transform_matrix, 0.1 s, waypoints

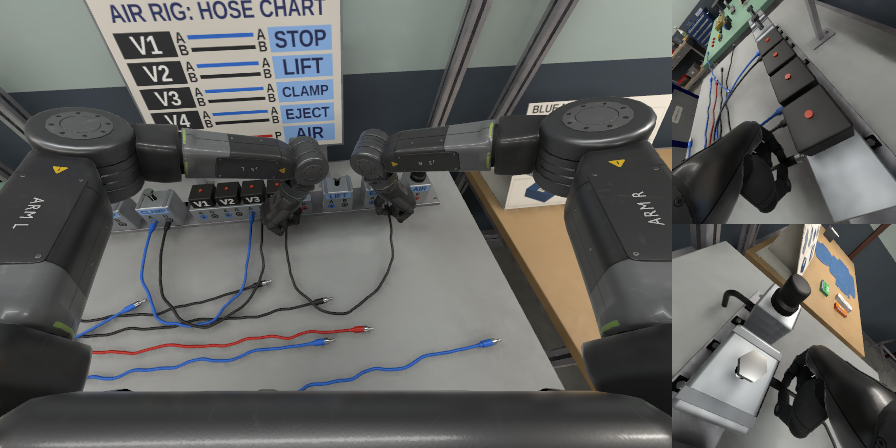R 471 -138 892, -6 17 -98, 3 -98 -17, 0, tips 17 38 106, 19 53 107, 6 45 63, -10 43 56, -22 42 51. L 439 124 891, 2 -17 -98, 23 -96 18, 0, tips 14 -39 106, 19 -54 109, 7 -45 63, -10 -43 56, -22 -42 50. Base. Head 0 54. Camera 66 0 1427, 58 0 -82, 0 -100 0
right matrix: 0.998 0.029 -0.057 0.471 0.039 -0.984 0.172 -0.138 -0.051 -0.174 -0.983 0.892; gripper: 0.000; thumb: 0.017 0.038 0.106; index: 0.019 0.053 0.107; middle: 0.006 0.045 0.063; ring: -0.010 0.043 0.056; little: -0.022 0.042 0.051
left matrix: 0.973 0.229 0.023 0.439 0.230 -0.958 -0.174 0.124 -0.018 0.175 -0.984 0.891; gripper: 0.000; thumb: 0.014 -0.039 0.106; index: 0.019 -0.054 0.109; middle: 0.007 -0.045 0.063; ring: -0.010 -0.043 0.056; little: -0.022 -0.042 0.050
base: 0.000 0.000 0.000
head: -0.001 0.944

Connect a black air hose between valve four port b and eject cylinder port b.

right matrix: 0.998 0.037 -0.059 0.474 0.046 -0.984 0.173 -0.138 -0.052 -0.175 -0.983 0.892; thumb: 0.021 0.060 0.090; index: 0.024 0.033 0.092; little: -0.021 0.041 0.051
left matrix: 0.974 0.226 0.022 0.445 0.226 -0.959 -0.170 0.125 -0.017 0.170 -0.985 0.893; thumb: 0.021 -0.061 0.090; index: 0.024 -0.032 0.091; little: -0.021 -0.041 0.051
head: -0.003 0.943
